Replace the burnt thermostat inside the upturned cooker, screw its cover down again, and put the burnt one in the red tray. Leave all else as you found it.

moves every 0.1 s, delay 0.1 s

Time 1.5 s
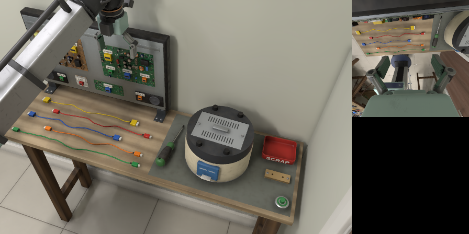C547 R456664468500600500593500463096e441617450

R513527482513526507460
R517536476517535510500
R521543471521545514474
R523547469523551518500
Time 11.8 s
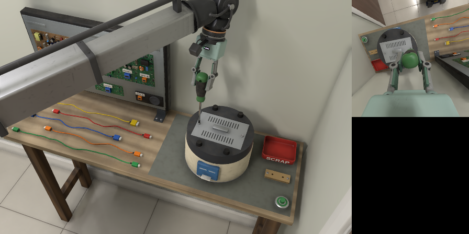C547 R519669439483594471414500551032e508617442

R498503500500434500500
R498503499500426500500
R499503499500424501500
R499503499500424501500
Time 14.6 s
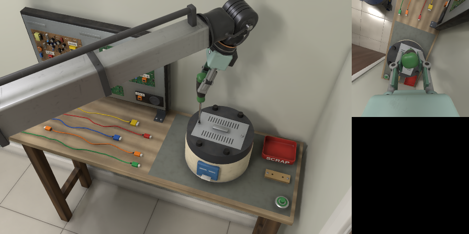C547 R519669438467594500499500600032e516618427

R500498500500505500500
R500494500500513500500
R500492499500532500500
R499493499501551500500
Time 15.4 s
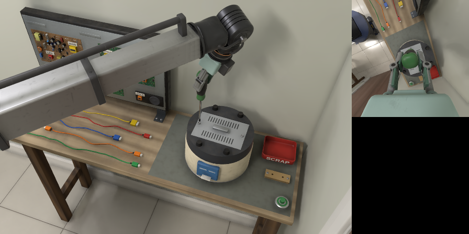C547 R519667438477594524572500569032e511616415

R499500499500574501500
R499500499501574500500
R499500500501574500500
R498500501501574500500
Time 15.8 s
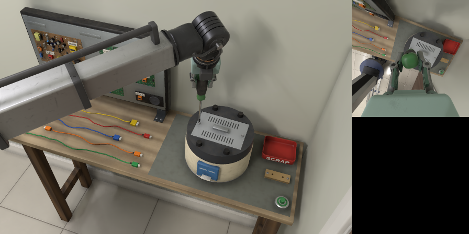C547 R519667438503594533600500491032e497616408

R498500501500573500500
R499499501500572500500
R499499502500571500500
R499499502501570500500
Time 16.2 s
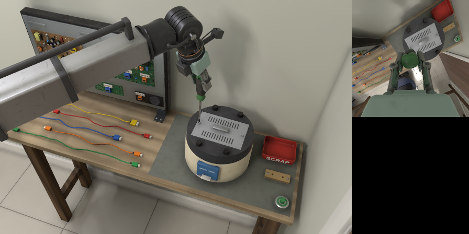C547 R518667438527594519559500420032e483616413

R499500502501571500500
R500500502500573500500
R501500502500574500500
R501500502500574500500
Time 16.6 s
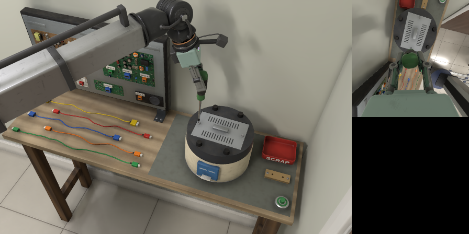C547 R518667439532594494481500402032e479616426

R501500501500574500500
R501500501500574500500
R502500501500574500500
R502500501500573500500
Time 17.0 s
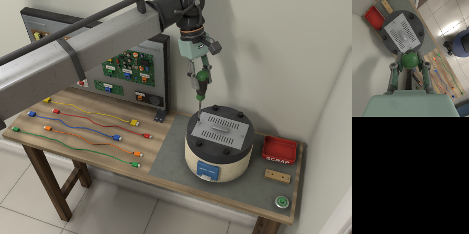C547 R518667439516595472414500450032e487616439

R501501501499555500500
R500502501499532500500
R499504501
R499507500500502500500
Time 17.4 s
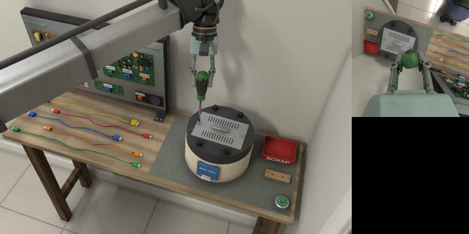C547 R519668440498594467400500506032e499616444

R500506499500481500500
R499505499500456500500
R499505499500436500500
R499505499500427500500
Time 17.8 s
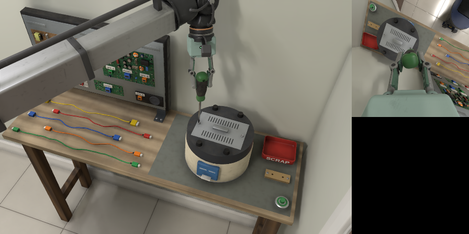C547 R518668439507594467402500480032e496617444

R500505499500425500500
R500505499500424500500
R500505499500425500500
R501505499500425500500
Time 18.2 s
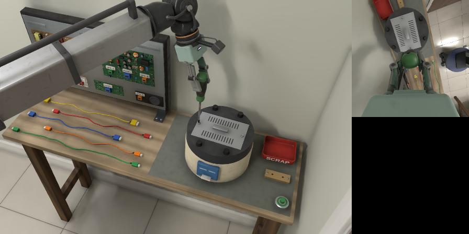C547 R518668439529594483451500413032e483617436

R501505499501426500500
R501505499501427500500
R501505500501427500500
R502505500500427500500
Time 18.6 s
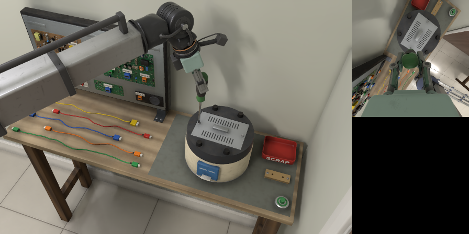C547 R518668438531594510532500405032e479617421

R502505501500427500500
R502505501501427500500
R502505501501427500500
R502502500500426500500
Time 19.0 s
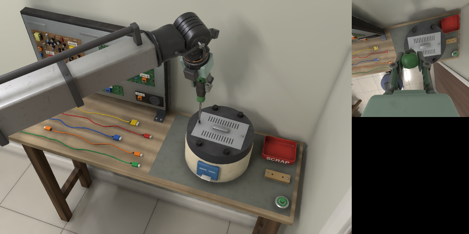C547 R518669438513594530592500460032e487618410

R502502501500425500500
R502502501500424500500
R501502501501424500500
R501502501501424500500
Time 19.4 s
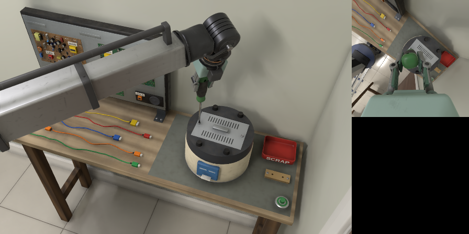C547 R519669438485594529590500544032e503618410

R501502502501424500500
R501502502500424500500
R501502502500435500500
R501502502501458500500
